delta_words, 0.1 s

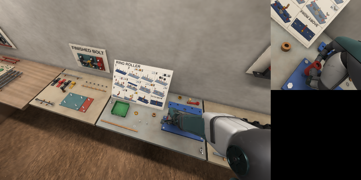R 211 702 361, -10 99 3, 23 -1 97, 7, tips 18 31 106, 18 62 108, 6 45 63. Base. Head 66 49. Camera 773, 0 76 66, 100 0 0

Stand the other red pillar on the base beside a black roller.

R down 18 tipaway 0 close 7t500504497i501494497m500500501 B500500500 E499500
